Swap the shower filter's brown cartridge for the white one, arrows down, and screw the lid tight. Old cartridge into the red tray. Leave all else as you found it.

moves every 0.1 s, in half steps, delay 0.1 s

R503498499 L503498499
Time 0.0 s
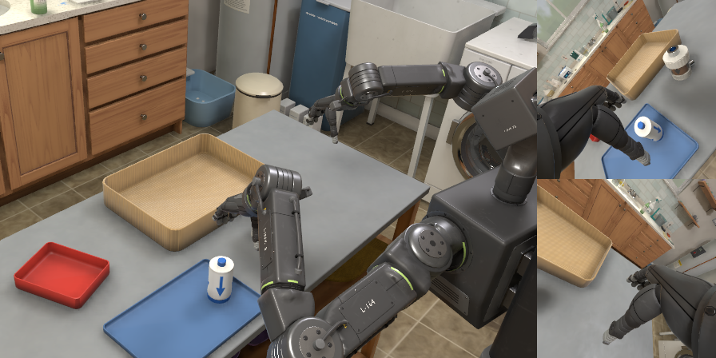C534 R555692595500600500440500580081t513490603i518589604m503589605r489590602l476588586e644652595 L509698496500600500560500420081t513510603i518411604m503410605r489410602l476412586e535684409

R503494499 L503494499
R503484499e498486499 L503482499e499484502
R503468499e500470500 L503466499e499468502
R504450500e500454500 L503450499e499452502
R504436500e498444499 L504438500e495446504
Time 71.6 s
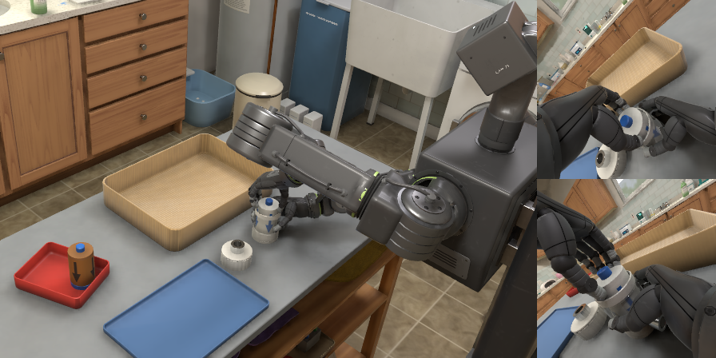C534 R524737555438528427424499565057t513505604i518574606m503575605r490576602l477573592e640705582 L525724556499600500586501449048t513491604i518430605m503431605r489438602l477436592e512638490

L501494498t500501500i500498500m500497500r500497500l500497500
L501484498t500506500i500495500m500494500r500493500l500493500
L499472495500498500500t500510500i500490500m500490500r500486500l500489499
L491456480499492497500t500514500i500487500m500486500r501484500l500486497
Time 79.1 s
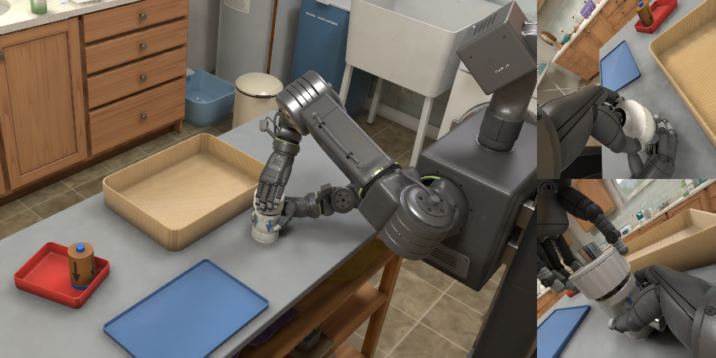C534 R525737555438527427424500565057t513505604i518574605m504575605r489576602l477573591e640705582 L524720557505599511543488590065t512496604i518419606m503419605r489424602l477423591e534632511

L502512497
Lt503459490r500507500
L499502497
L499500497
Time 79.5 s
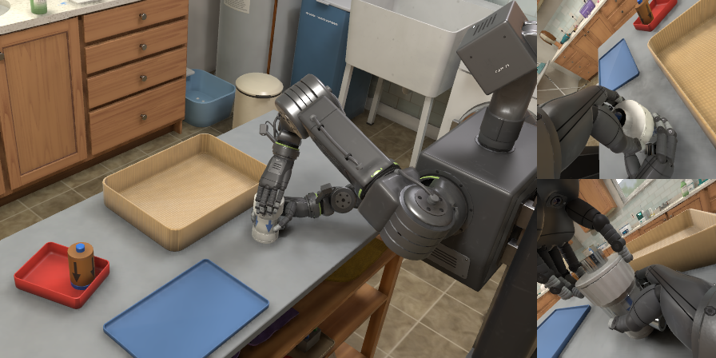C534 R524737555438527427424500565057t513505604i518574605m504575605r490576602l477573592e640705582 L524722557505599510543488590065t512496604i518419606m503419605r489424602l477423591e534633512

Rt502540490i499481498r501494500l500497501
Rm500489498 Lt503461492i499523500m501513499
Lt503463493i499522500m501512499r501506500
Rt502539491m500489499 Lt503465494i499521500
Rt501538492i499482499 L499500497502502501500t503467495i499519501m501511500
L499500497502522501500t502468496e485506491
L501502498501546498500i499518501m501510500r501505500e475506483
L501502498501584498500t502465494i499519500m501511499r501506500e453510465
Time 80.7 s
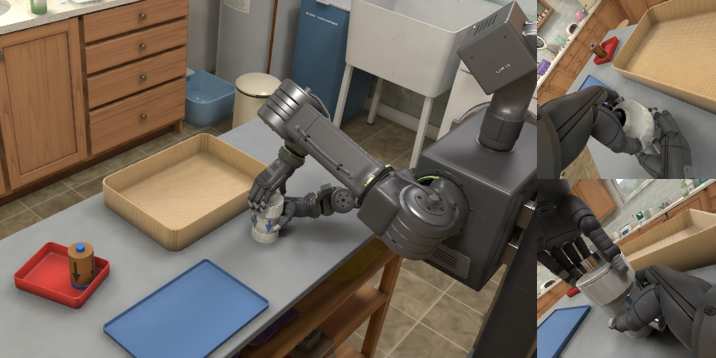C534 R524737555438528427424500565057t513506605i517575605m503576605r490577602l477573592e640705582 L525722557511599503595488528065t514497604i517420605m503419605r489425602l477423591e524632503

L505502499500650500500t502458490r501505500e421530410
L504500498501652498500e420540401
Rt501539490i500480498 L505500496503652499500
L503500495503652499500
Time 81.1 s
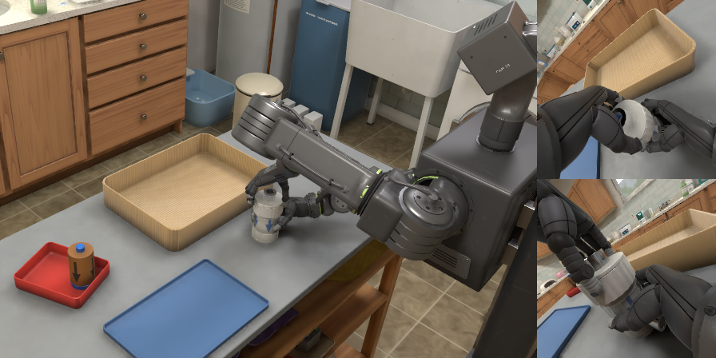C534 R524737555438528427424500565057t513506605i518575605m503576605r490577602l477573592e640704582 L526722557511599492582487445065t514497604i518420605m503419605r489424602l477423591e512636488

L503502495502648501500e463506426
L503502495502638501500t501461492i499522500r501506500
Rt501538491 L503502495503626499500t500463493m501512499
Rt501537492i499482499 L500500496503616499500t500465494i499520500m501511499e490506478
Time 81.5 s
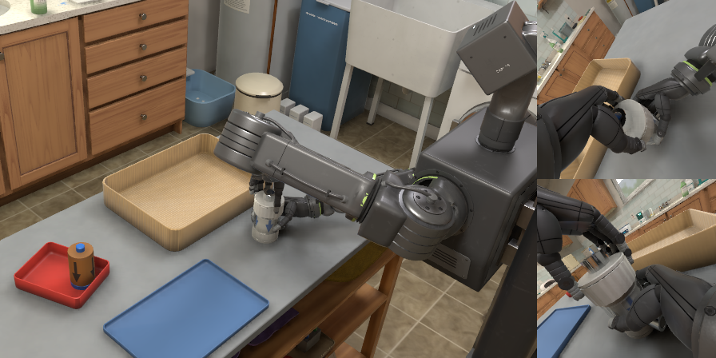C534 R525737555438528427424500565057t513506605i518574605m504576605r490577602l477573592e640704582 L526722556502599487516486402065t514496604i518419605m503419605r489424602l477423591e507635479

L499500497503610499500t500467495i499519501e482550471
L499500497503606499500t500468495m501511500
L499500497501612498500m501510500
L499500495501626498500t500461492i499523500m501512500
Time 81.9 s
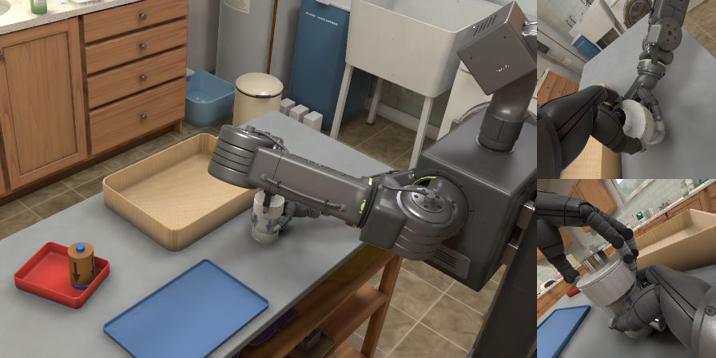C534 R524737555438528427424500565057t513506605i518575605m504576605r490577602l477573592e640705582 L525722555493599488455486412065t514497604i518419605m504418605r489424602l477423591e504644475

L498500496499640497500t501459491i499524500m501513500
L499502495500648496500i499525500e528560566
L500502496499650497500t500460491m501514499e542526590
L501502498499652497500t500462492i499524500e556488608
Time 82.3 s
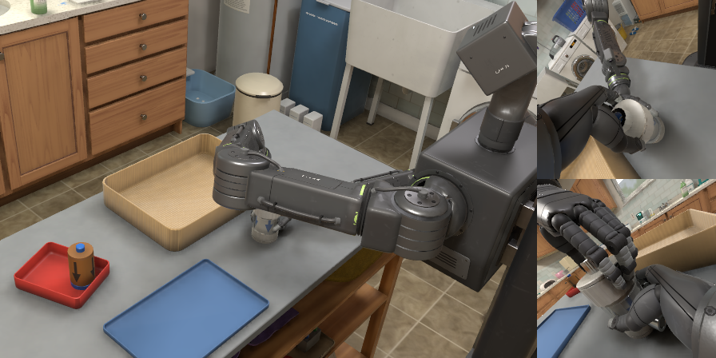C534 R524737555438528427424500565057t513505605i518574605m504576605r490577602l477573592e640705582 L524722555488599495408487463065t514496604i518419605m504418605r489424602l477423591e506654479

L501502498498642499500e566460616
L502500501498622499500t500463493i499522500m501512500e578436612
L500500500500588500500t501461492i499523500m501512500e569436591
Rt502539491i499481499r500494500 L500498500501552503500t501458491m501512500
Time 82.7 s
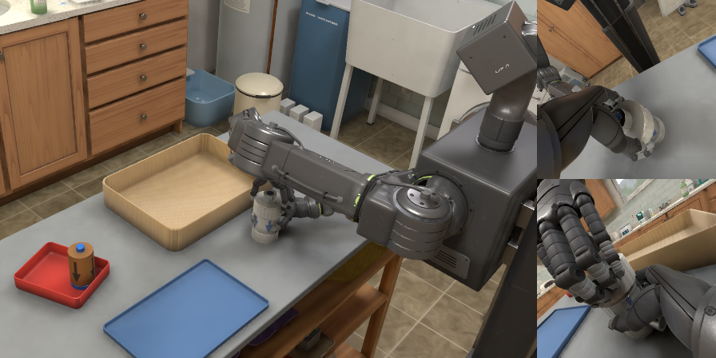C534 R524737555438527427424499565057t513505605i518574605m504576605r490576602l477573592e640705582 L524722555490599505411489543065t513497604i518420605m504419605r489424602l477423591e518646499

Rt502540490i499480498
L499500497499508502500
hold
hold
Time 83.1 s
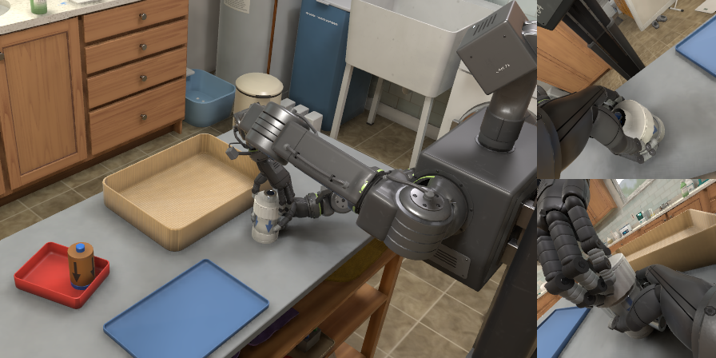C534 R524737555438528427424499565057t513505605i518574605m504576605r490576602l477573592e640704582 L524722556490599506416488552065t513497604i518420605m504419605r489424602l477423591e521644503

Rt502539491i499481499 L503498499t501466495i499519501m500511500r500505500
Lt500487500i500507501m500504500r500502500
L503496499t500501500i500499500m500499500r500499500
L504496500502496501500t500501500i500499500l500498500
L505494499502478501500t500501500i500498500m500498500r500498500
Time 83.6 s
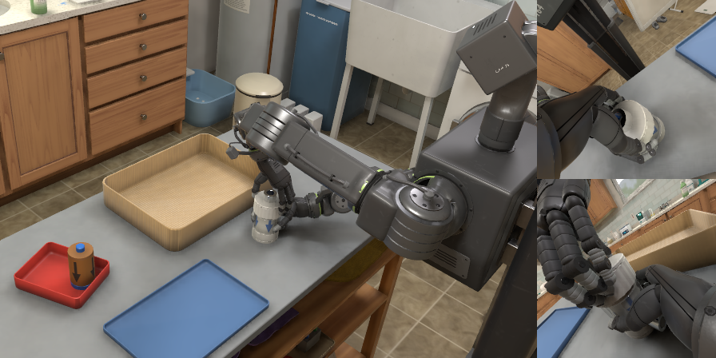C534 R524737555438527427424499565057t513505605i517574606m504576605r490576602l477573592e640704582 L524722556490599506416488552069t513499604i518418605m503418605r489423602l477423591e521644503

L505492499502452501500t500501500i500498500m500497500r500497500l500497499e474502470
L507486497500416500500t500504500i500496500m500495500r500494500l500495498e449512437
L507480497500384500500t500511499i500494499m500494500r501492500l500491496e436512413
L506476501502362501500t500512497r501490500e437500404
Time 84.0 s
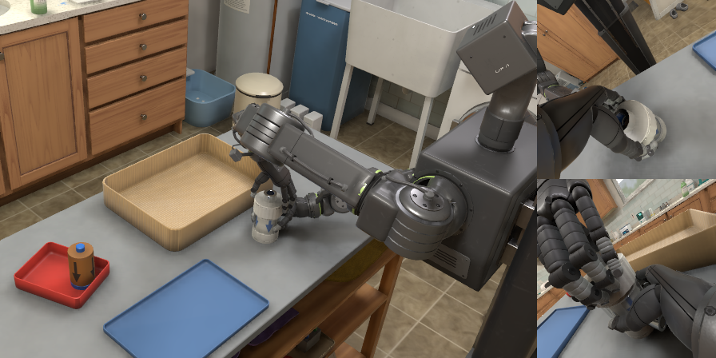C534 R525737555438527427424499565057t513505605i517574606m504576605r490576602l477573592e640705582 L525721556487599502404487523077t513504604i518414605m504414605r489419602l477418589e514644494

Rt502540490i500480498r500493500l501497501 L505476503502352501500t500507499e450476412
L503480507503350499500t500501500r500496500e465460426
L501488505503350499500t500498501e482442448
L501494505503350499500e511410486
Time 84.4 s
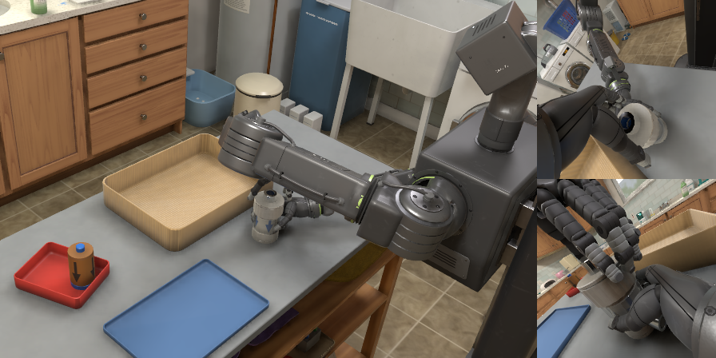C534 R525737555438528427424500565057t513505605i518574605m504576605r490576602l477574592e640705582 L525718556487599491419484443081t513512603i518411604m504410605r490410602l477413586e508638482

Rt502539491i499481499l500498500 L503496507504354498500
L501496503504378498500e576374560
L497494498504406498500e565414551
L496496495501426498500e536460526
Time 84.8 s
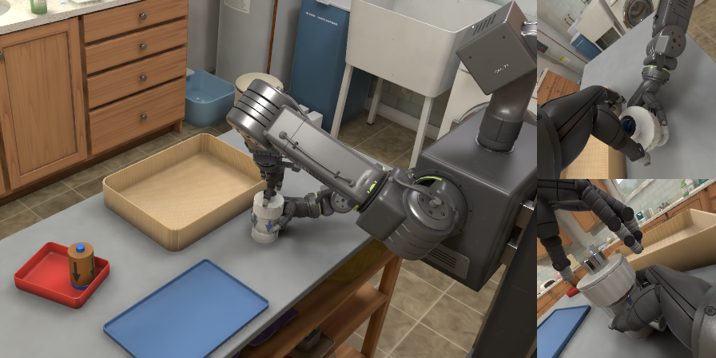C534 R525737555438527427424500565057t513505605i518574606m503576605r489576602l477574591e640705582 L526718558497599485485485402081t513511603i518411604m504410605r490410602l477413586e517619488

Rt502540490i500480498l501496501 L498498496501434498500e504496505
L497500498500424500500e474532485
L496500500502400501500e453572474
L493498500503374502500e455590482
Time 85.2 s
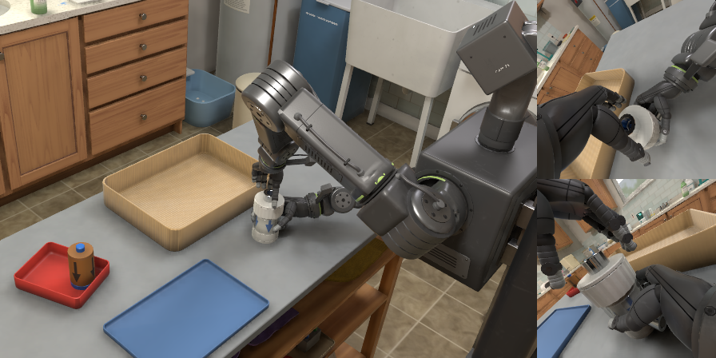C534 R524737555438527427424500565057t513505605i518574605m503576605r489576602l477573592e640704582 L525718557505599485526484405081t513511603i518411604m504410605r490410602l477413586e515621487

L489496498503356502500
Rt502539491i499481499l500498501 L491496495501350503500
L495498492499350502500e533522562
L501502491499350502500e544516571
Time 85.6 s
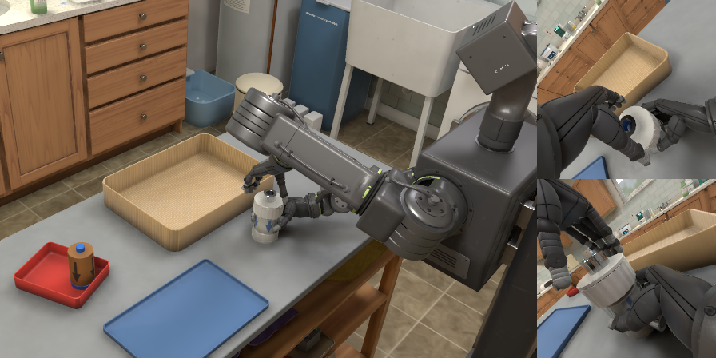C534 R524737555438528427424500565057t513505605i518574606m503575605r489576602l477574592e640704583 L524717557512599492582485445081t513511603i518411604m504410605r490410602l477413586e513630488

L501506491499350502500e558506579
Rt502540490i499480498l501499500 L503512490499350502500e565502579
L507518492497350501500e563514573
L508520495497358501500e563516566
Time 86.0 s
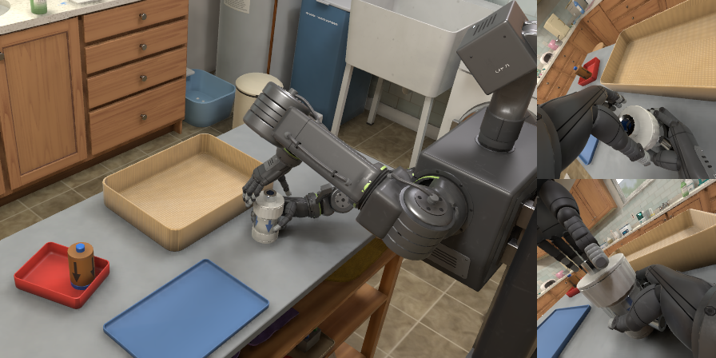C534 R524737555438527427424500565057t513505605i518574606m503576605r489576602l477574592e640704582 L524719556513599506591486538081t513511603i518411604m504410605r490410602l477413586e523632503

L507518497498378499500e554516553
L505512499500410500500e540512538
L504506500500448500500e525506520
L503502499500476500500
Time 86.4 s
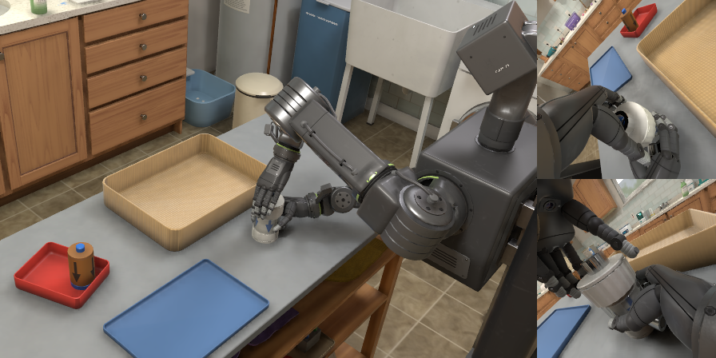C534 R524737555438527427424500565057t513505605i518574606m503576605r489576602l477574592e640704582 L524722556507599512548486587081t513511603i518411604m504410605r490410602l477413586e531634510

Rt502539491i500481498l500498501 L501500498
hold
hold
Rt502538491i499482499l500499500 L501500498t500494502i500501501m500502500r500502500l500502501
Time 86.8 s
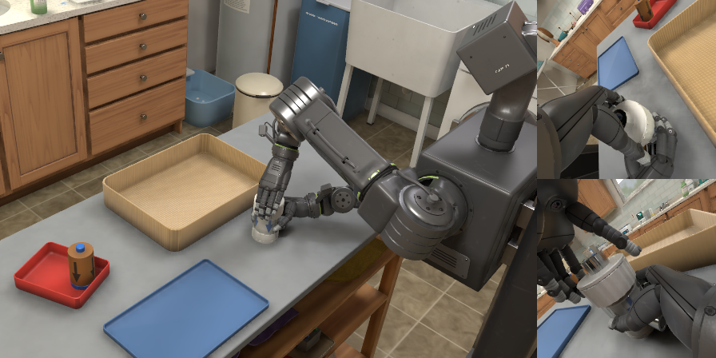C534 R524737555438527427424500565057t513505605i518574605m504576605r489576602l477574592e640704582 L524722557506599512542486590081t513511603i518411604m504410605r490410602l477413586e531634510

L503500499t500488501i500507501m500507500r500508500l500506503
Lt500485501i500512501m500512500r500512500l500510505
Lt500489500i500513500m500512500r500511500l500508503
Lt500501500i499500500m500503500r500506500l500502501
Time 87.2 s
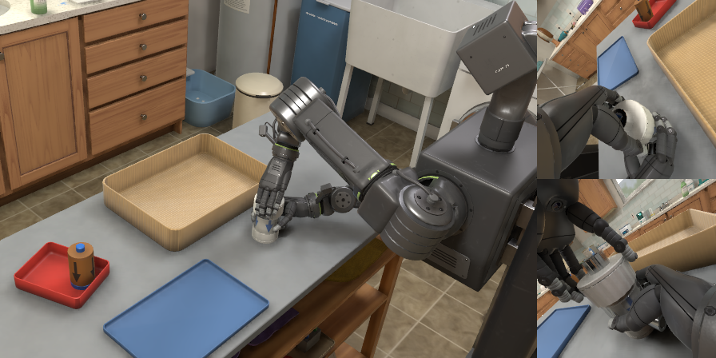C534 R524737555438527427424500565057t513505605i518574605m504576605r489576602l477573592e640704582 L525722557506599512542486589070t513500605i518418605m504417605r490418602l477421590e531634510

L501498498500504500500t500485501i499506501m500502500r500502500l500498499
L501498498500522500500t501468498i499515502m500506500e492502493
L501500498500548500500t503457493i499523501m500511500e482504487
L502500497500584500500t502461493i499524501m500513500r500507500e460510469
